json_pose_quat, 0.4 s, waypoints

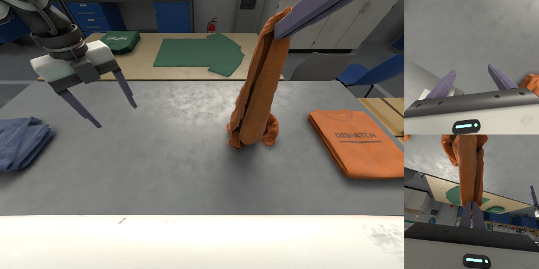R 434 -148 433, 72 18 -67, -24 97 0, 6. L 424 256 232, 0 0 -100, 71 -70 0, 100. Base. Head 0 55. Camera 142 0 520, 57 0 -82, 0 -100 0
{"right": {"position": [0.434, -0.148, 0.433], "rotation": [0.405, -0.109, 0.906, 0.051], "gripper": 0.006}, "left": {"position": [0.424, 0.256, 0.232], "rotation": [0.000, -0.923, -0.384, 0.001], "gripper": 0.100}, "base": [0.000, 0.000, 0.000], "head": [0.001, 0.958]}

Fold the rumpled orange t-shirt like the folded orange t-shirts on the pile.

{"right": {"position": [0.436, -0.126, 0.526], "rotation": [0.506, -0.123, 0.850, 0.078], "gripper": 0.007}, "head": [0.003, 0.958]}
